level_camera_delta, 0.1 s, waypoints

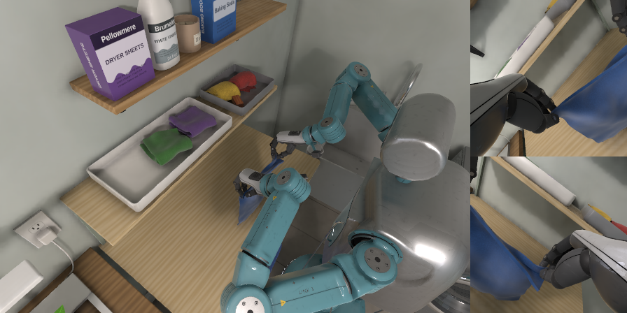R 176 699 625, -24 97 -4, -83 -18 52, 0, tips 14 44 122, 22 56 125, 4 54 124. L 54 676 448, -16 98 7, 72 17 -67, 0, tips 16 -40 123, 21 -55 125, 4 -55 124. Base. Camera 1787, 2 75 66, 100 -3 0

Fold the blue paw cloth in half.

R498512501500499501500t502512495i498488495m500498498 L498511501501500499500t502483493i499511495m500505498 B500500500
